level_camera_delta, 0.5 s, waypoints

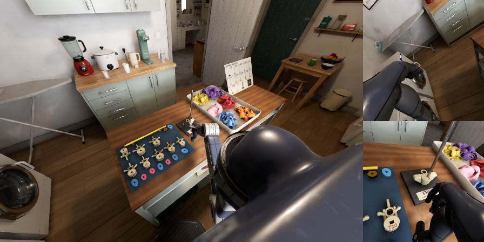R 65 613 488, -31 95 4, 12 0 99, 26, tips 16 18 106, 16 75 108, 6 43 74, -10 40 66, -22 39 59. L -564 263 48, 0 100 0, 64 0 -76, 96, tips 15 12 123, 21 -106 124, 4 -106 125, -13 -107 122, -28 -104 102. Base. Head -40 45. Camera 1537, 0 70 71, 100 0 0

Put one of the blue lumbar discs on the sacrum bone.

R454522426499538498501t500500500i500500500m500500499r500500499l500500500 L500500500500500500500 B500500499 E500500
